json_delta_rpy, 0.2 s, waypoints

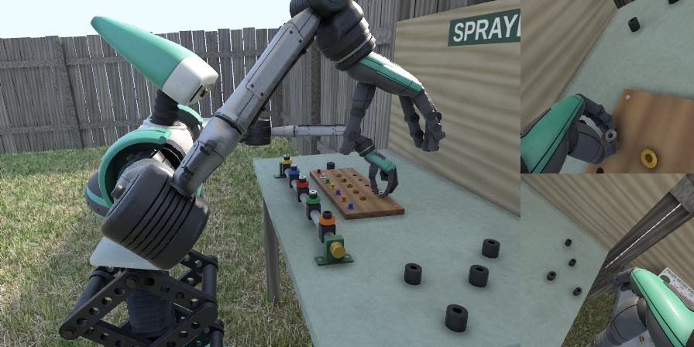R 453 -398 356, 1 0 -100, 100 0 1, 96, tips 15 -12 123, 21 106 124, 4 106 125, -13 107 122, -28 104 102. L 725 174 44, 0 0 -100, -80 60 0, 15, tips 15 -30 125, 24 -60 126, 7 -61 126, -10 -40 66, -21 -39 59. Base. Camera 217 -890 485, 9 95 -31, 99 -11 -5

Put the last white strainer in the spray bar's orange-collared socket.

{"right": {"position": {"x": 0.3, "y": 0.3, "z": 0.2}, "rotation": {"roll": 0.2, "pitch": 0.4, "yaw": 0.0}, "thumb": {"thumb_x": 0.0, "thumb_y": 0.1, "thumb_z": 0.0}, "index": {"index_x": 0.0, "index_y": -0.1, "index_z": 0.0}}, "left": {"position": {"x": 0.2, "y": -0.1, "z": 1.5}, "rotation": {"roll": -0.3, "pitch": 0.3, "yaw": 0.0}, "grip": 0.00, "thumb": {"thumb_x": 0.9, "thumb_y": -9.2, "thumb_z": -2.9}, "index": {"index_x": 0.0, "index_y": 4.0, "index_z": -1.0}, "middle": {"middle_x": 0.0, "middle_y": 4.0, "middle_z": -1.0}, "ring": {"ring_x": 0.0, "ring_y": 0.0, "ring_z": -2.9}, "little": {"little_x": 0.0, "little_y": 0.0, "little_z": -2.8}}, "base": {"forward": 0.7, "left": 0.7, "turn_left": 0.0}}
